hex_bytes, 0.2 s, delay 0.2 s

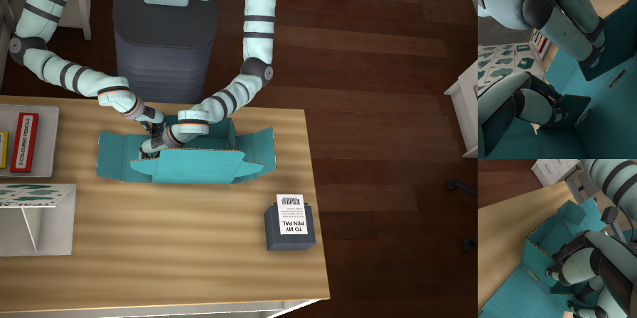R -20 1150 603, 1 99 -15, 100 0 7, 0, tips 13 34 104, 18 44 105, 4 43 104. L -14 1168 514, 2 96 -27, 100 0 7, 0, tips 12 -34 104, 19 -44 105, 3 -44 105. Base. Camera 1221, 18 89 42, 98 -19 0

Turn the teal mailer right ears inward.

8078007FB800800800FFF7FE76686680C86A8407FF82E8127FD801803800800800FE9800800800800800800800800800800800800
